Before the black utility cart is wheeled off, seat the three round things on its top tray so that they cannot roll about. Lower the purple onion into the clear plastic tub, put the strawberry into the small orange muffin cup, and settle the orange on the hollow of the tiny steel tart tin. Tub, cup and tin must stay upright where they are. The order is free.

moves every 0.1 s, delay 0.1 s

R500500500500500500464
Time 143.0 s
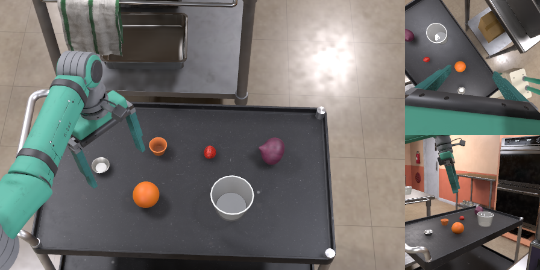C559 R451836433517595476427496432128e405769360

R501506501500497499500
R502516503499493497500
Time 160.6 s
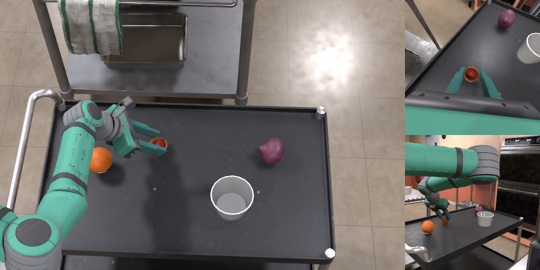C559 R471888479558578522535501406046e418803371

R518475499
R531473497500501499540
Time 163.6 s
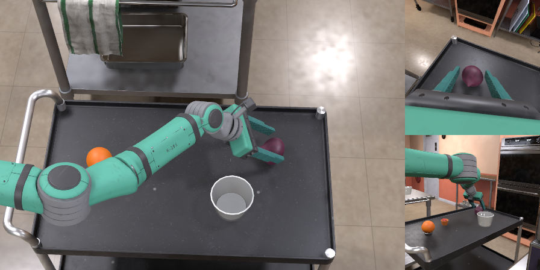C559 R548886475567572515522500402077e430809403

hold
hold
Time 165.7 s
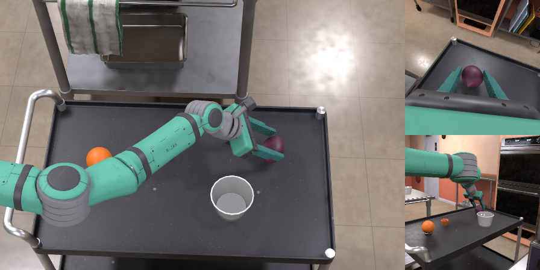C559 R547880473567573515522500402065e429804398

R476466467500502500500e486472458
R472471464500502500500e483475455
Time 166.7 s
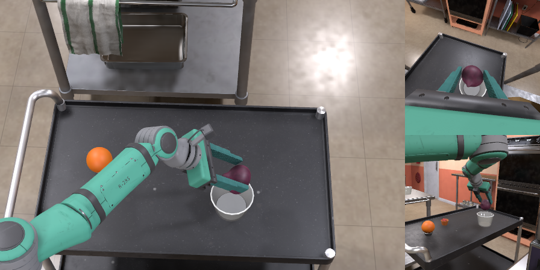C559 R522863441568572511516500401065e412788362

hold
hold
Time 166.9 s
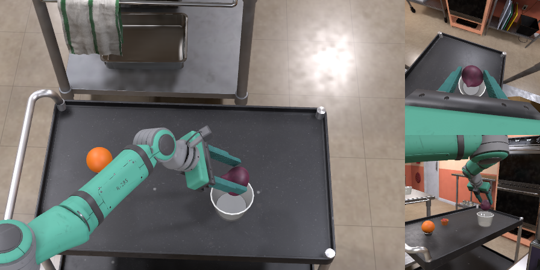C559 R522863440568572511516500401065e412788362

R497508497
R495517494
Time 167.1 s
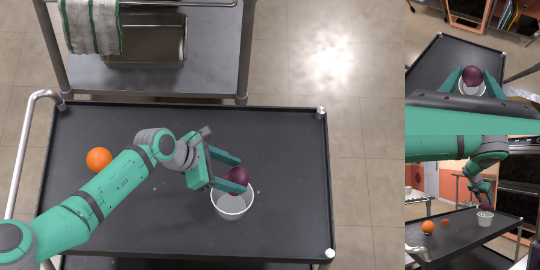C559 R522864440568572511516500401065e411789362

R495526494
R497530497
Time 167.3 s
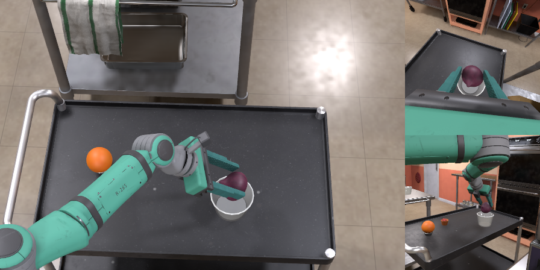C559 R521870438568573511516500401065e411792360

R498528500
R499522500
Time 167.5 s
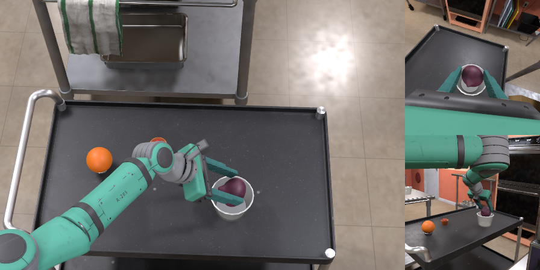C559 R521876438568572511516500401065e411797360

R499516500
R500510499
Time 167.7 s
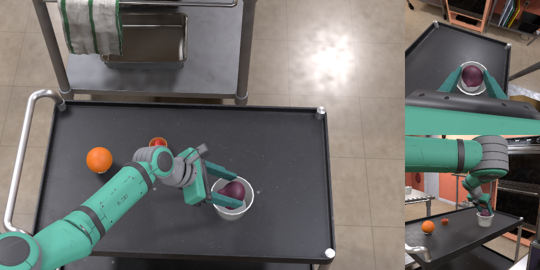C559 R521880438568572511516500401065e411800360

R500504500
hold
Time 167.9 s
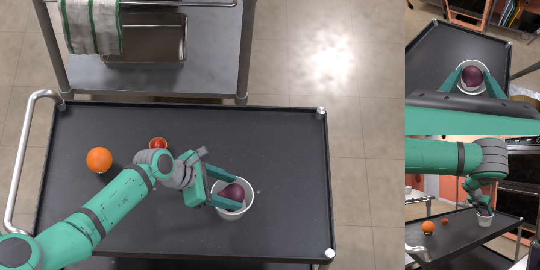C559 R521881438568572511516500401065e411801361

hold
R500499500500500500503
hold
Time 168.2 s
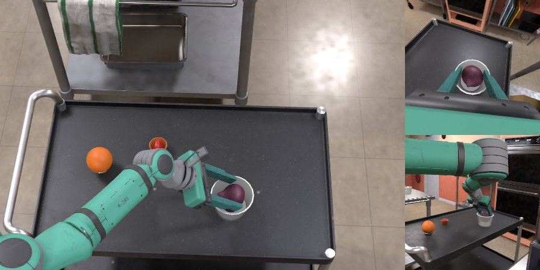C559 R521881438568573511516500401065e411801360

hold
hold
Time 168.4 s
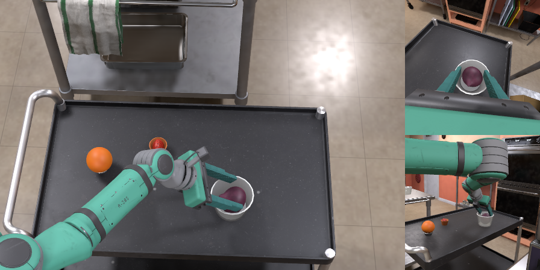C559 R521881438568572511516500401068e411801360

hold
hold
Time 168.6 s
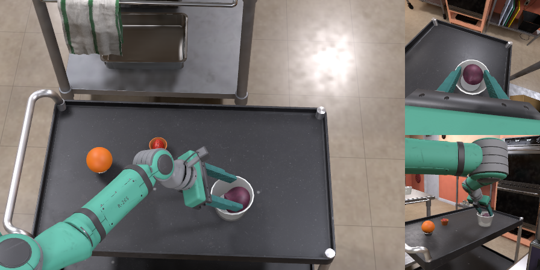C559 R521881438568572511516500401068e411801361

hold
hold
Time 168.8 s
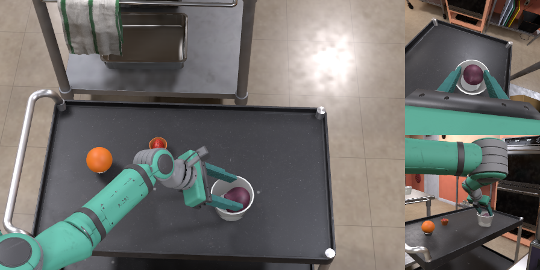C559 R521881438568572511516500401068e412801361

R500500500
R500500499
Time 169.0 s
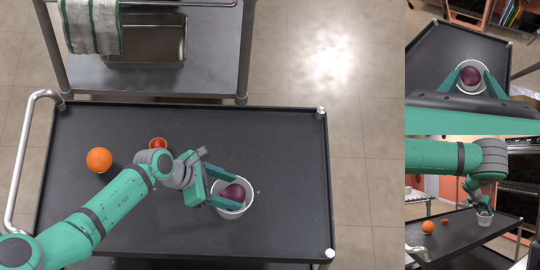C559 R521881438568572511516500401068e412801361

hold
R500497500
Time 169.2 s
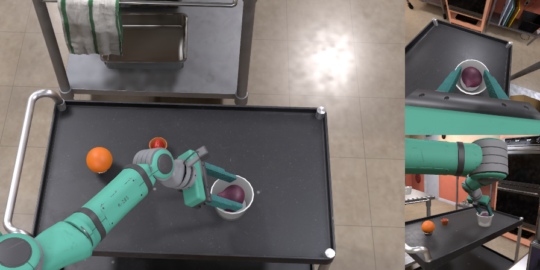C559 R521881438568572511516500401068e411801360

R500488500
R498475500
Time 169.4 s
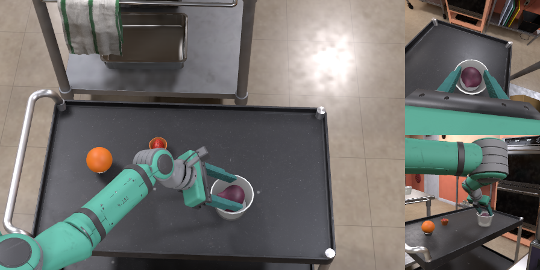C559 R521880438568573511516500401068e411799361

R494461498
R489453497
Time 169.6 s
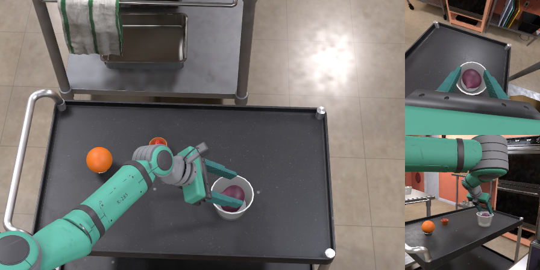C559 R520874438568572511516500401068e410794359

R483455499
R480464499
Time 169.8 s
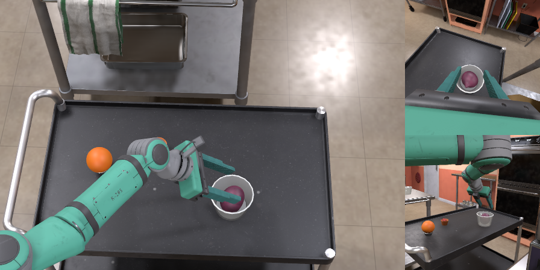C559 R517863436568572511516500401068e407786356

R484476500e490478494
R490486501
